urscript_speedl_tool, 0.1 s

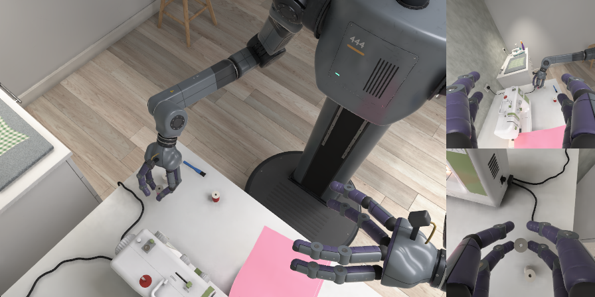R -200 1091 462, -23 81 -54, -92 0 39, 22, tips 22 -20 176, 22 21 176, -22 22 176, -22 -22 176. L 181 616 200, -84 28 47, 54 38 75, 151, tips 22 88 176, 22 -88 176, -22 -88 176, -22 88 176. Camera 1205, 1 87 50, 100 -1 0

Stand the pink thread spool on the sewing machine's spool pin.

speedl(in_tool([0.067, 0.000, -0.090, 0.00, 0.00, 0.00]), a=5) # right
rq_move(218) # right
set_thumb([0.000, 0.000, 0.000]) # right
set_index([0.000, 0.000, 0.000]) # right
set_middle([0.000, 0.000, 0.000]) # right
set_ring([0.000, 0.000, 0.000]) # right
speedl(in_tool([0.000, 0.000, 0.000, 0.00, 0.00, 0.00]), a=5) # left
rq_move(0) # left
set_thumb([0.000, 0.000, 0.000]) # left
set_index([0.000, 0.000, 0.000]) # left
set_middle([0.000, 0.000, 0.000]) # left
set_ring([0.000, 0.000, 0.000]) # left
